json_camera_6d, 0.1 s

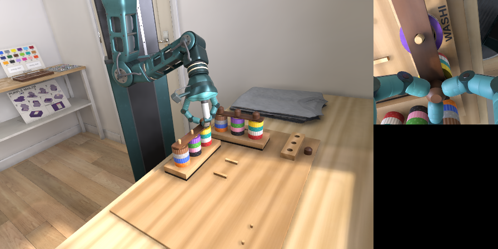R 53 -1 734, 11 88 46, -17 -44 88, 17, tips 0 -16 135, 15 8 135, -14 8 135. Base. Camera 436, -10 -89 -45
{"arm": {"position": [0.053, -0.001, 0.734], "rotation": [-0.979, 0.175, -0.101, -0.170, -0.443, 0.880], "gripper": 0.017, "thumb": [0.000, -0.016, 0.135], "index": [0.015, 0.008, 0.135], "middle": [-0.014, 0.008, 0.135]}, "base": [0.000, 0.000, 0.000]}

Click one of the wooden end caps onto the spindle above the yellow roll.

{"arm": {"position": [0.053, 0.000, 0.734], "rotation": [-0.980, 0.174, -0.101, -0.169, -0.443, 0.880], "gripper": 0.020, "thumb": [0.000, -0.019, 0.135], "index": [0.016, 0.010, 0.135], "middle": [-0.016, 0.009, 0.135]}, "base": [0.000, 0.000, 0.000]}
